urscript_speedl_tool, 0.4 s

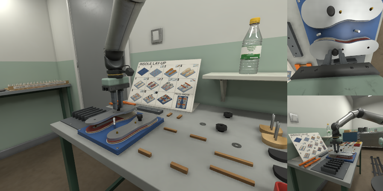R -116 163 546, 0 100 0, -59 0 -81, 21. Base. Camera 222, -1 22 98, 100 3 0

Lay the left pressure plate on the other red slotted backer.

speedl(in_tool([-0.001, 0.000, 0.013, 0.00, 0.00, 0.00]), a=5)
rq_move(255)
set_base([0.000, 0.000, 0.000])
